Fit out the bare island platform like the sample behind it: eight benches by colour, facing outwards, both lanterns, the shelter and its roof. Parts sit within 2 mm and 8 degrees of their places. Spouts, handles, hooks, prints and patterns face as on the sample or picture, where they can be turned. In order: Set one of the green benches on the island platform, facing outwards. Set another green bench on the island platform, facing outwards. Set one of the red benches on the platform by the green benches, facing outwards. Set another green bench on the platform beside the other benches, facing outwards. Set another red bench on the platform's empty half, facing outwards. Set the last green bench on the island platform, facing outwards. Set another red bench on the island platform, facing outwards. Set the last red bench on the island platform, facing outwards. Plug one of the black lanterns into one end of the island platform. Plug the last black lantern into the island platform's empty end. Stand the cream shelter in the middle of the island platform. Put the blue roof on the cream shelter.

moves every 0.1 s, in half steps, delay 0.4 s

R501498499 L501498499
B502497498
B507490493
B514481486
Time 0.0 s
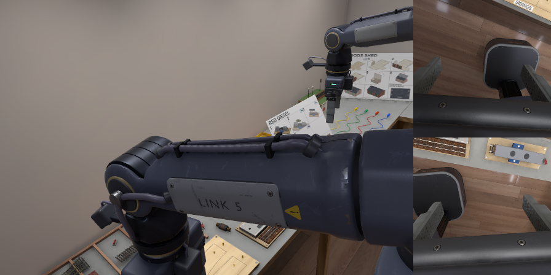C527 R592607470500600500548500588110e636530408 L482608319500600500549500587110e547531279

B521471479
B527462473
B532453467
R503502503 B535448463
B537445461
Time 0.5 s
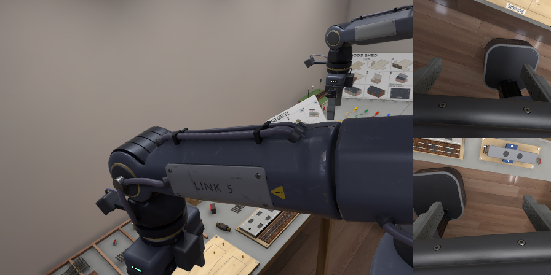C527 R595607477500600500551500586110e636530412 L481608328500600500551500586110e545532284

B538444460
B539443460
B536447462
B534450464
B530456468
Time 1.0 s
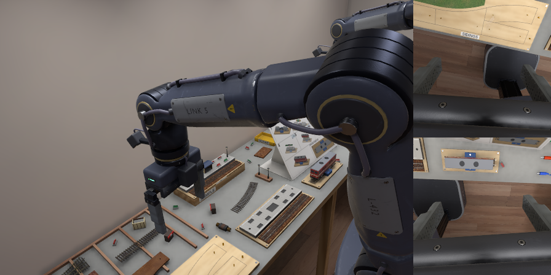C527 R611607509500600500561500579110e644530437 L479608375500600500561500579110e538532321

B525464475
B519474481
B513483487
B505493494
hold
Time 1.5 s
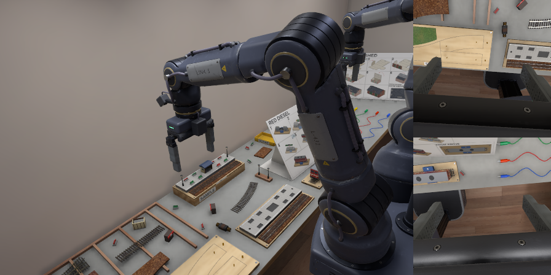C527 R631607537500600500570500571110e656530465 L484608420500600500570500571110e536531364

hold
hold
hold
hold
hold
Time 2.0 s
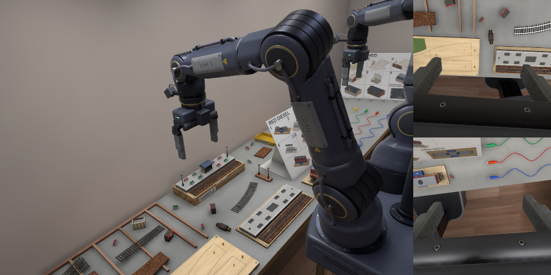C527 R638607545500600500573500569110e661530472 L487608434500600500573500568110e536531376

hold
L509508516500494500460
L519518539500486500460
L533530567500476500460
L541538584500468500460
L549546599500464500460
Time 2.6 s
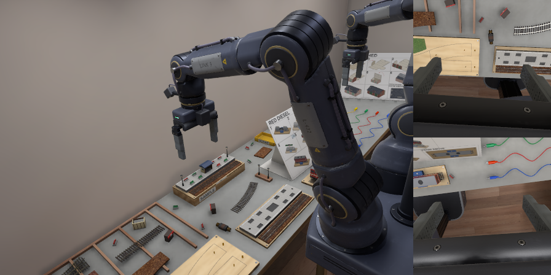C527 R638607545500600500573500568110e660530473 L486608435500600500573500569110e536532376

L552552606501460501460
L552554606501460501461
L552554606503460500500
L551556608501458499500
L550556606501458499500
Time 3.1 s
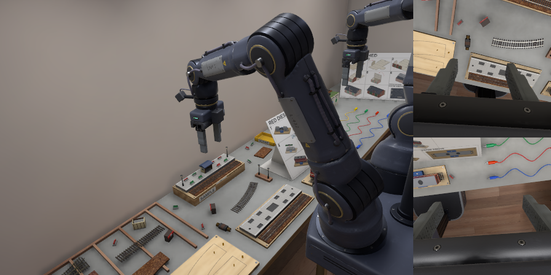C527 R638607545500600500573500568110e660530473 L496617455500600499553501585059e532533388

L551560608501458501500
L551560605501460501500
L550560603503460500500
L548562602503460500500
L547566600501460501500
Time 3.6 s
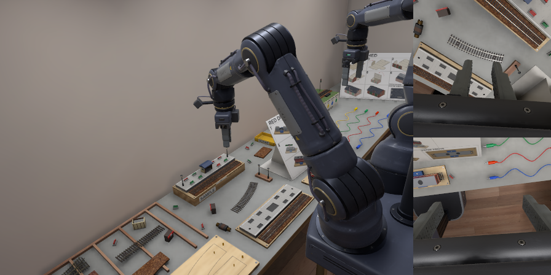C527 R638607545500600500573500568110e660530473 L509632483500600499519501598027e531540413

L547570600500460500500
L543574596501460499500
L542578591503460500500
L535580578503462500500
L528572558501468501500
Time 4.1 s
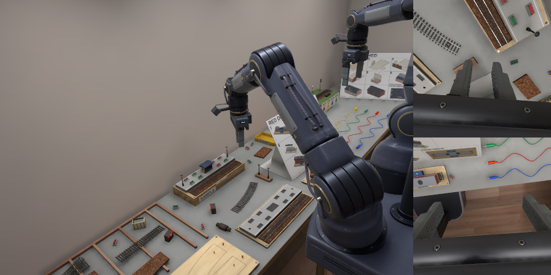C527 R638607546500600500573500568110e660530472 L522649510500600499483501599027e538555439

L515558535503476500500
L508544517503484500500
L500522506
L500508500500498500500
hold
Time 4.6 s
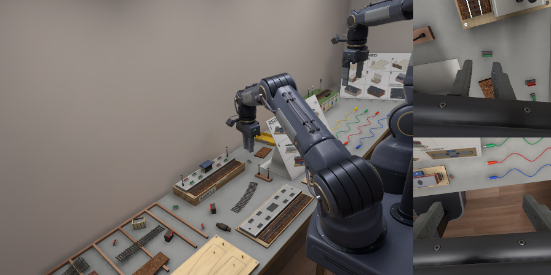C527 R638607546500600500573500568110e660530472 L532669531500600499453501588027e546579458

hold
hold
hold
L500498494
L500496494
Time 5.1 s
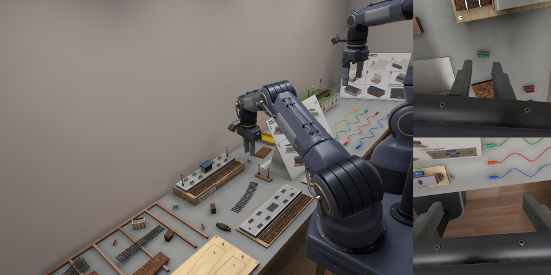C527 R638607546500600500573500568110e660530472 L532674532500600500449500586027e547586461

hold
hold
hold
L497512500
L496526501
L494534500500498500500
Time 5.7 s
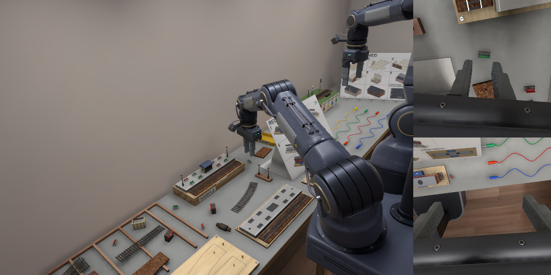C527 R638607546500600500573500568110e660530472 L532673532500600500449500586027e547585461

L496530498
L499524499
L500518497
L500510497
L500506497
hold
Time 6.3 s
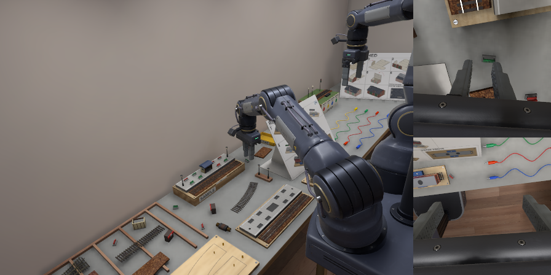C527 R638607546500600500573500568110e660530472 L531679532500600500448500585027e546590462

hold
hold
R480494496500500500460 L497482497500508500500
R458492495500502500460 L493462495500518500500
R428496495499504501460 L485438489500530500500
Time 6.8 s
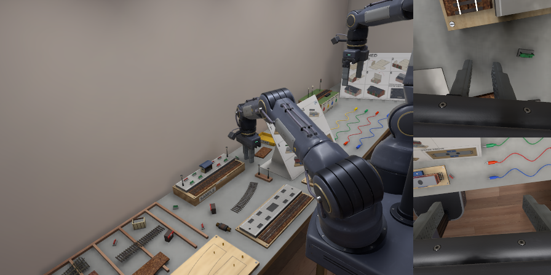C527 R638607546500600500573500568110e660530472 L531682532500600500448500585027e546592462

R407506495499504501460 L477424480500540500500
R387518494499504501460 L466416466501548499500
R383524492500506503460 L457422452500548500500
R381528494500506503460 L449432438500550500500
R381532494500506503460 L444446429500550500500
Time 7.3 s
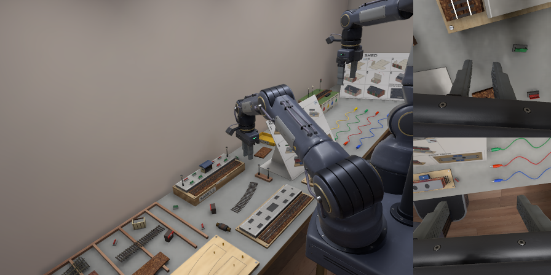C527 R630607545500600499574501567087e657530474 L530676532500600499458500591027e545587461

R380536492500506503460 L438460422500552500500
R381538494500506503463 L435472419500552500500
R384540494498506504500 L435484419500552500500
R384544494 L434494417497550500500e447474441
R387546494500504503500 L436502417497550500500e446484443
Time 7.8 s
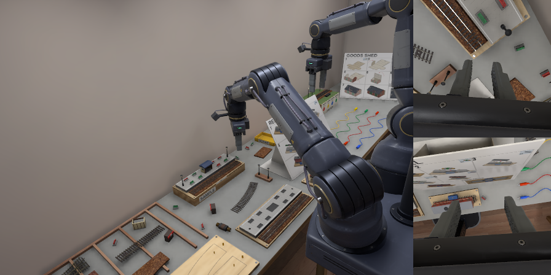C527 R603612545499600498576502564060e639530481 L520659521500600500496500600027e537568449

R387548494500506503500 L435506419500550500500
R390552494498506504500 L433510420500550500500
R393556494498506504500 L432516421500552500500
R397562496500506503500e413562517 L433522423500552500500
R398566497500506503500 L432524424500550500500
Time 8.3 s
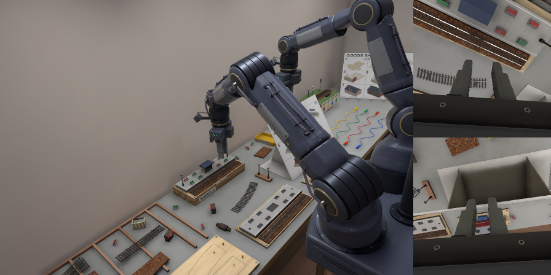C527 R570625543497600497580504560016e617537487 L501654499500600500545500589027e524558433

R402572496500506503500 L429528427499550501500
R408578497500506503500 L429532432499552501500
R417588497500506503500 L427536439500552500500
R429592499498504504500 L425538446500550500500
R448592499498504504500 L428538462500546500500
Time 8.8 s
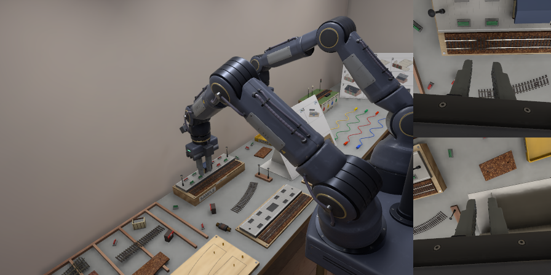C527 R542640542495600496583507556016e595551492 L484659479500600500580499561027e512557419

R466584501500504503500 L437536478500540500500
R483566502501504501500 L452528495500530500500
R496546501 L466518504500520503500
R500524500 L484508506500510503500
R503506500500500503500
